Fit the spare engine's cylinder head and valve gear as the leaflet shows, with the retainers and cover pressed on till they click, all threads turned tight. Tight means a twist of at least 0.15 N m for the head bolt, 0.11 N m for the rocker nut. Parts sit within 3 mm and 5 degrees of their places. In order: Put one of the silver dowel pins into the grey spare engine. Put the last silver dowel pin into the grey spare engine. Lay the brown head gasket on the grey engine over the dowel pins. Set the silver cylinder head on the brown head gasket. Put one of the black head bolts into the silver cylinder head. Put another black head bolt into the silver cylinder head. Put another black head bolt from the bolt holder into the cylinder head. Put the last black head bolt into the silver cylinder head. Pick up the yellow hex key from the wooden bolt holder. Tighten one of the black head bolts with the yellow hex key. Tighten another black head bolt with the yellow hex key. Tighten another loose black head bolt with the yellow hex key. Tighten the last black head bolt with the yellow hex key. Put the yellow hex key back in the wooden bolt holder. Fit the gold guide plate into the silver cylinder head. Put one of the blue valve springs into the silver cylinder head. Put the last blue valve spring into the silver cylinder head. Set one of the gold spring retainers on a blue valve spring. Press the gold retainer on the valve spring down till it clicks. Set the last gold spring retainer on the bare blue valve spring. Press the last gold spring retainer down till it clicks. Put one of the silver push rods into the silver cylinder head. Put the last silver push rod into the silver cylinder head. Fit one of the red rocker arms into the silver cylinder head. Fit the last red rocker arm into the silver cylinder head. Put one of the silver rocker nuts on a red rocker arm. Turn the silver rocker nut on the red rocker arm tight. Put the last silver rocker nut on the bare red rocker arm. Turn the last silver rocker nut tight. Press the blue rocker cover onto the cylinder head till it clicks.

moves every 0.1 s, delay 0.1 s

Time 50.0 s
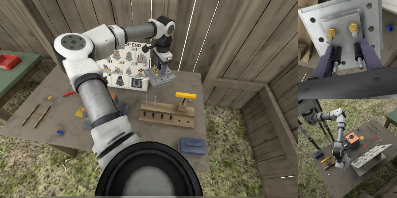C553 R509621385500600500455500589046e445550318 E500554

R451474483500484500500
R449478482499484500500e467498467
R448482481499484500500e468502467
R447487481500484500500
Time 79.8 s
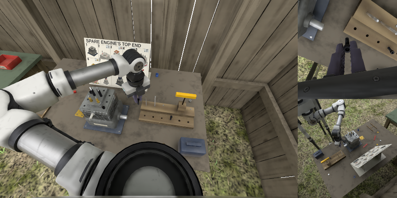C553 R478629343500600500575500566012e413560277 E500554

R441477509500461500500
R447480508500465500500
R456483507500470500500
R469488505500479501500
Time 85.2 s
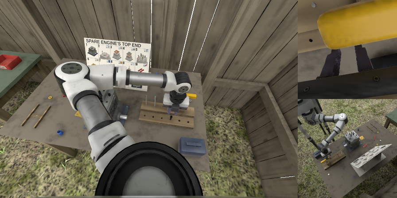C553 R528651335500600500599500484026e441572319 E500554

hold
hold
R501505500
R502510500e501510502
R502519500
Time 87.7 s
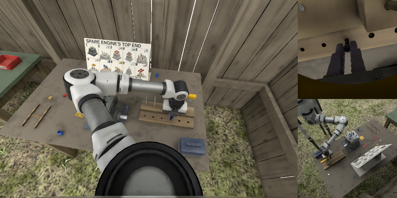C553 R529659335500600500599500484012e442578320 E500554

R499460500
R495458500500498500500
R488463499500495500500
R474464499499489500500e474484476
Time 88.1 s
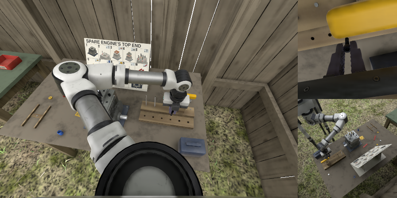C553 R527644335500600500599500487012e439569318 E500554

R460460500499484500500
R449456499500479500500
R445455499500477500500
R444455498500477500500
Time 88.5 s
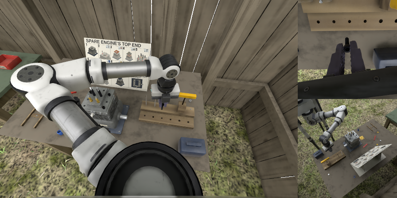C553 R511629334500600500600500509012e428562306 E500554

R443456499499477500500
R442458499499477501500
R439462499499476501500
R437467499500476501500
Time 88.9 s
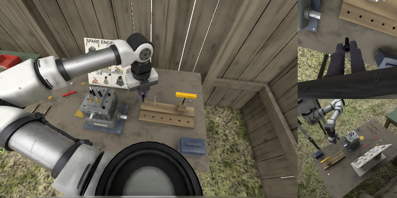C553 R485610334500600500590500544012e415553277 E500554

R434472499500475500500
R432479499500475500500
R430485499500476500500
R429492499500476501500
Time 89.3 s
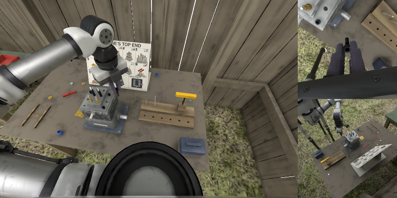C553 R458601333501600500570500572012e411552256 E500554

R429499499500476501500
R430509499500474501500e499503473
R434519500500473500500
R450531500500474500500
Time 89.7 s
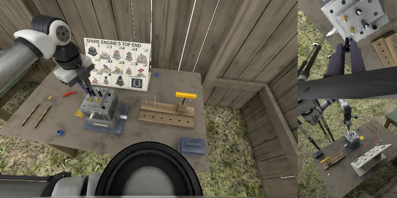C553 R431603333501600500540500592012e410554245 E500554

R468539500500477501500
R485535501500484501500
R495525501500490501500
R500513500
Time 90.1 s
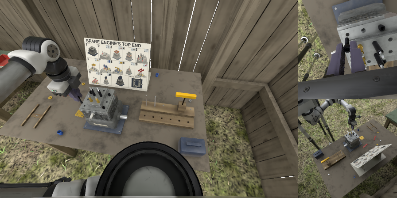C553 R422616332500600500517500599012e409559243 E500554

R501505500
hold
hold
R500504500501500499500
R500508500502500499500
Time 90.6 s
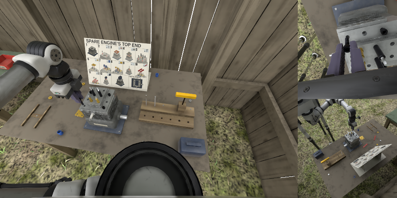C553 R422618333500600500516500599012e409560242 E500554

R500511500
R501511501
R501513501
R500515500
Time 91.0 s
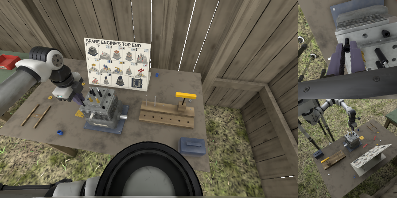C553 R422622333501600502516498599012e409562242 E500554

R499515499
R500513499
R500511500
R500509501
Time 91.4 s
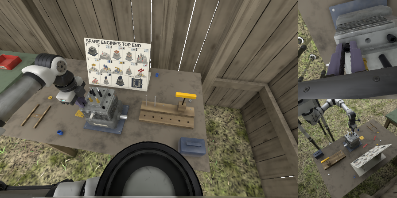C553 R422628332501600502516498599012e409565242 E500554

hold
R499504500
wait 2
R499504500500500500510
R499504500500500500508
hold
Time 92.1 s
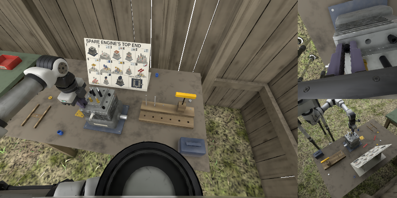C553 R422628333501600502516498599012e408565242 E500554

hold
hold
hold
R500497500
R500490500
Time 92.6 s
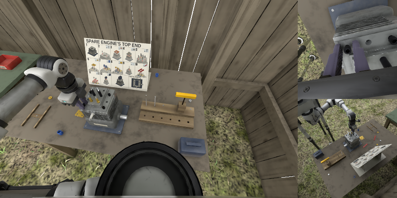C553 R422629333501600502516498599020e408565242 E500554

R500476500
R500459500500501500500
R500452500500504500540
R501455500500507500540
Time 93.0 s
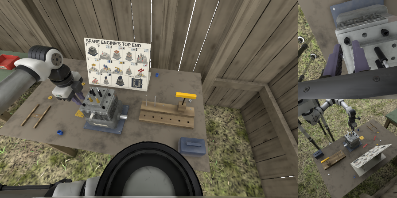C553 R422615333501600502518498598020e409559242 E500554

R509466501500511500540
R523477503500516500540
R541489505499520500540
R557498507499523500540
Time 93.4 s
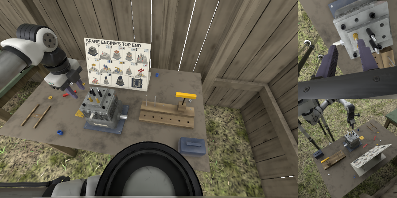C553 R430605334501600501537498593051e410554245 E500554

R566504508500525500540
R570508508500525500540
R570510508500524500530
R571511508500524500500
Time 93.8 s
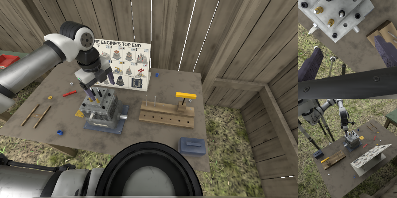C553 R457607337501600501566499575109e411554259 E500554

R571511509500524500500
R570511508500524500500
R570511509500523500500
R570511509500523499500
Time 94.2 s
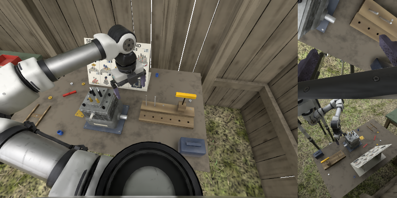C553 R485611340500600500587500549110e416554281 E500554

R570511509500524500500
R570511508500524500500
R571511508500524500500
R571511508500523499500
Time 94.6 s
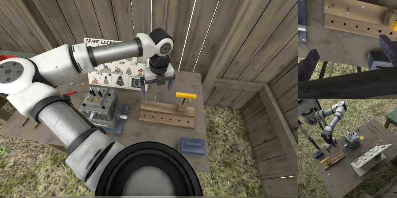C553 R510615343500600500598500522110e426555301 E500554

R567510508500522499500
R561509507500521500500
R549507506501517500500
R534505504501512500500
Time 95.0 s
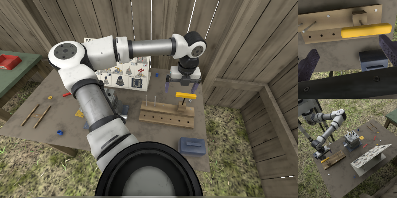C553 R538620347500600500599500489110e450557324 E500554

R518503502500506499500
R507501501
hold
hold
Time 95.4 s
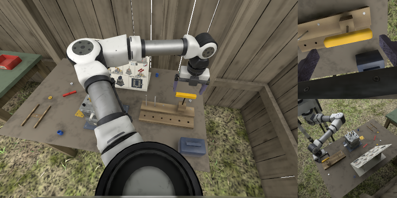C553 R543620347500600500599500484110e454558327 E500554

R500506501
R501514502
R501526502
R501532501
R500530500
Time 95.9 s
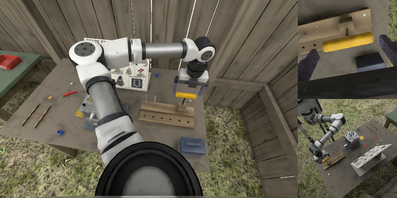C553 R543627348500600500599500484110e455563328 E500554

R500522500
R500511500
hold
R500500500
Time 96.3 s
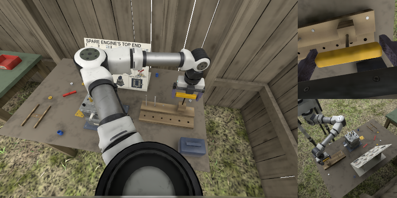C553 R543635348500600500599500484110e455565328 E500554

R500500500500500500460
R500500500500500500460
R500500500500500500460
hold
R500500500500500500460
R500500500500500500490
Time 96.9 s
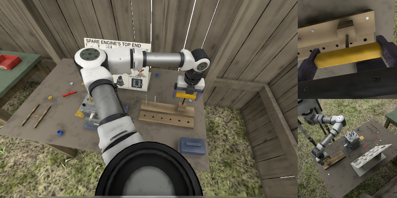C553 R543635348500600500599499484099e455565328 E500554

R500500500500500500490
R500500500500500500490
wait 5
R500493500
R500483500
R500467500
R500454500
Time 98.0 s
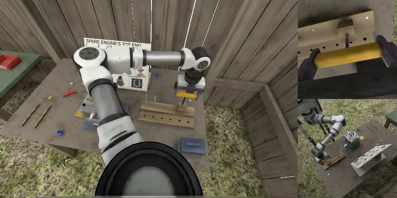C553 R543631348501600500599499484099e455562328 E500554

R500448500
R500450499500499500500
R500456499500492500500
R500460499500482500500
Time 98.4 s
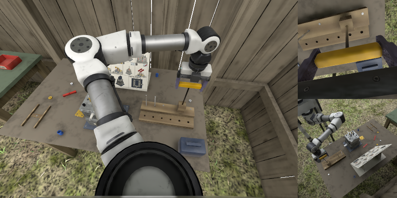C553 R543611348501600500599499485099e455553326 E500554

R499460500500467501500
R496460499500455501500
R487465497500446500500e491482487
R476473495500442500500e481487482
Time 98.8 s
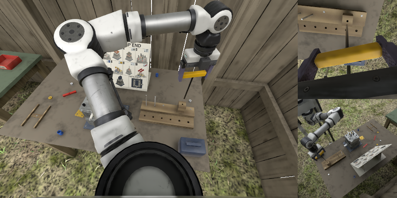C553 R542595348500600500594500534099e454542321 E500554

R465483494499440500500e472499481
R460488493499439500500e467494473
R456494491500439500500e463498469
R452496491500439501500e463498466
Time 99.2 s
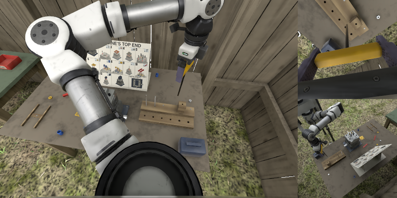C553 R528588345500600500539500592099e442540311 E500554

R450498490499439500500e464497461
R449499490499439500500e465502460
R449499490500439501500e468501457
R449499491500439501500e471497453
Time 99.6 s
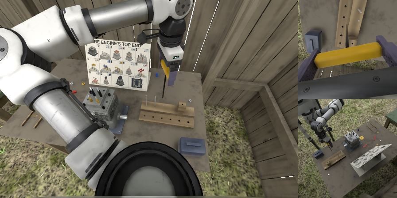C553 R508588341501600500457500590099e428541295 E500554

R449499491500439501500e473501454
R449500490499439500500e477501453
R450500490499440500500e482495450
R449499490500439500500e485499453
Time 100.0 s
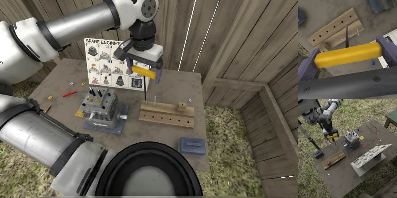C553 R488587337501600500404501528099e419540275 E500554

R450498490500439501500e487502455
R449499490500439500500e492498455
R449499490499440501500e493501458
R450499490499440500500e496500461
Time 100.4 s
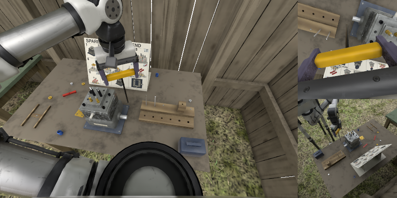C553 R468587333501600500415501447099e415540257 E500554

R453500491500444500500e499499465
R458499492500451501500e498503473
R470500494500464501500e497507484
R481500497500477500500
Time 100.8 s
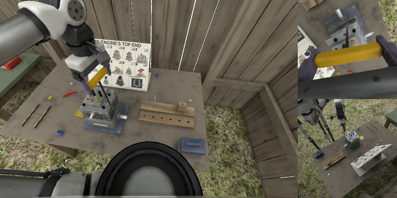C553 R450587329500600500473500404099e414542246 E500554

R491500499499489500500
hold
hold
hold
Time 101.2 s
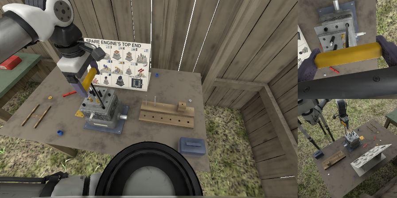C553 R446587329500600500487500401099e414541245 E500554

R499502500501508500500
R498503500501516500500
R496504501500521500500
R496504501500521500500
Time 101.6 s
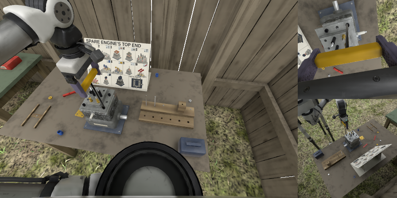C553 R446588329500600500477500403099e414543245 E500554

R498507501500514500500
R500509500
hold
R500503500
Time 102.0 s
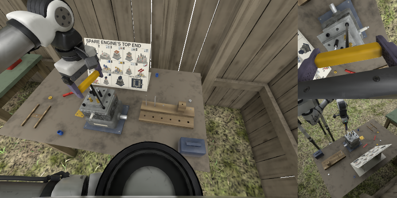C553 R445591329500600500458500409099e412547246 E500554

hold
hold
R500502500500524500500
R500502500500549500500e497510503
R500502500500564500500e498508503
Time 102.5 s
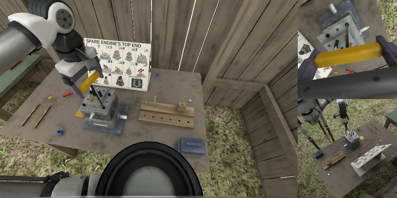C553 R445591329500600500441500419099e411549247 E500554

R499502500500565500500e500500499
R499502500500565500500e500499499
R499502500500565500500e500500500
R499502500500565500500e500502501
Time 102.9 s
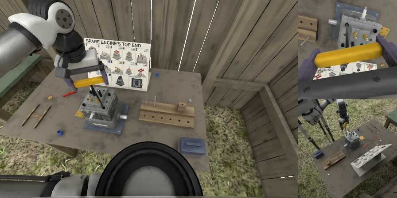C553 R445591329500600501400500494099e411550246 E500554

R499502500500565500500e499504501
R500502499500565501500e501498500
R500502499500565501500e500500501
R499502499500565501500e502495500
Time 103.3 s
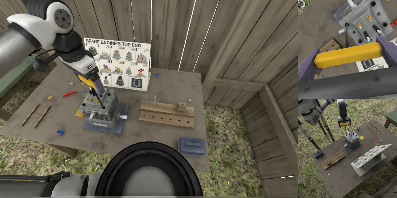C553 R446591329501600501433500574099e411550246 E500554

R498502500499565501500e500499501
R498502500499565501500e501497502
R499502500500566501500e499503502
R499502499500566501500e500500501
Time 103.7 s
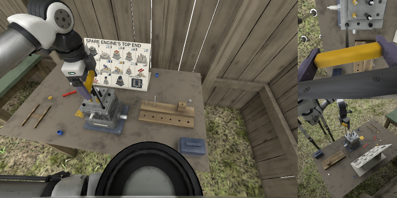C553 R445591329501600500516499599099e411550246 E500554

R499502499500565502500e501497500
R499502500500565502500e500499501
R498502500500565501500e501497500
R498502500500565501500e499503501
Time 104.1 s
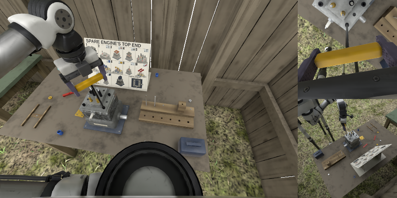C553 R446591329501600500587499549099e411550247 E500554

R498502500501561501500
R499502500501540502500
R498502501500517501500
hold
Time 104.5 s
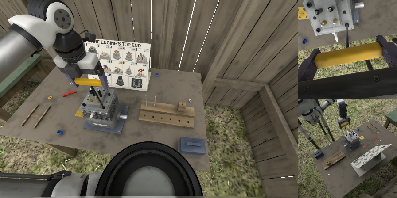C553 R446591329501600500599499484099e410554248 E500554

hold
R499502500501500502500
hold
hold
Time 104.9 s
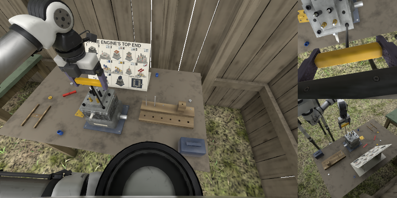C553 R445591329501600500598499482099e410554248 E500554

R499494500
R499488500500496501500
R499488500500475501500e506479496
R500495500500453501500e508473491
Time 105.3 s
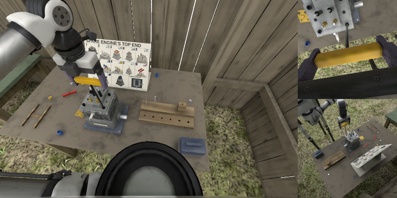C553 R445588329501600500599499487099e411551248 E500554

R500499500500439501500e510470489
R500500500500436500500
R500500500500435499500e507483494
R500500500500436499500e503493498
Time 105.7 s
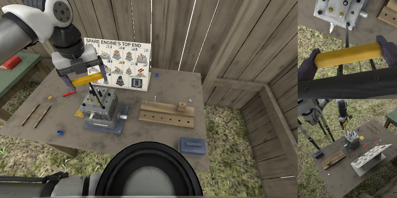C553 R445587329500600500577500564099e415540244 E500554

R500500500500436500500e500499500
R500500500500436500500e500500500
R500500500500436500500e501499500
R500500500500436500500e500501501
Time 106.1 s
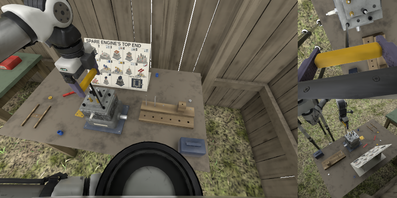C553 R445588329500600500500500600099e415540244 E500554

R500499500500435500500e500500500
R500500500500435499500e500500499
R500500500500436499500e499502500
R500500500499436500500e498504502
